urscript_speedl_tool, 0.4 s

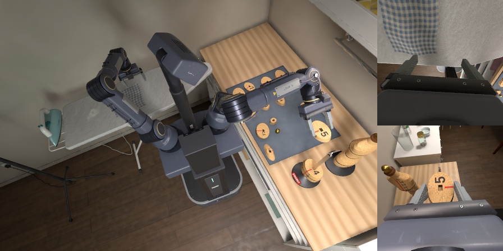R 382 859 378, 26 64 -72, -94 0 -34, 67. L -513 959 829, 0 100 0, 95 0 32, 110. Base. Camera 1260, -17 87 46, 98 19 0

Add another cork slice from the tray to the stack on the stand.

speedl(in_tool([0.106, -0.002, 0.157, 0.01, 0.00, -0.02]), a=5) # right
rq_move(112) # right
speedl(in_tool([0.000, 0.000, 0.000, 0.00, 0.00, 0.00]), a=5) # left
rq_move(0) # left
set_base([0.000, 0.000, 0.000])
